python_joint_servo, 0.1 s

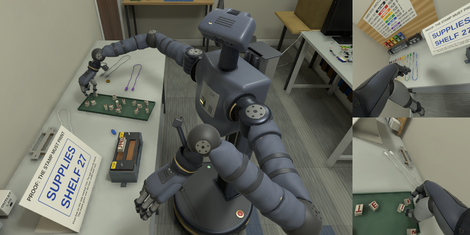R joints 93 78 -102 76 108 -47 -25, 563 -526 907, 0 1 -100, 96 29 0, 13, tips 15 27 125, 16 67 126, 6 44 74, -10 40 66, -21 39 60. L joints 75 73 -38 120 79 -97 40, 461 338 1114, 0 0 -100, -100 0 0, 96, tips 15 12 123, 21 -106 124, 4 -106 125, -12 -107 122, -28 -104 102. Torso joints 644. Base. Camera 550 642 1690, -30 -68 -67, -91 41 0
right.servo_j([1.632, 1.353, -1.782, 1.330, 1.889, -0.822, -0.443])
right.gripper.move(0.013)
right.move_thumb(0.015, 0.027, 0.125)
right.move_index(0.016, 0.067, 0.126)
right.move_middle(0.006, 0.044, 0.074)
right.move_ring(-0.010, 0.040, 0.066)
right.move_little(-0.021, 0.039, 0.060)
left.servo_j([1.307, 1.271, -0.669, 2.097, 1.374, -1.700, 0.700])
left.gripper.move(0.096)
left.move_thumb(0.015, 0.012, 0.123)
left.move_index(0.021, -0.106, 0.124)
left.move_middle(0.004, -0.106, 0.125)
left.move_ring(-0.012, -0.107, 0.122)
left.move_little(-0.028, -0.104, 0.102)
torso.move(0.644)
base.move(0.000, 0.000, 0.000)

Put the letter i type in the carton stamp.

right.servo_j([1.572, 1.336, -1.781, 1.295, 1.937, -0.774, -0.519])
right.move_index(0.015, 0.066, 0.126)
right.move_little(-0.021, 0.039, 0.059)
left.servo_j([1.306, 1.273, -0.668, 2.098, 1.375, -1.699, 0.700])
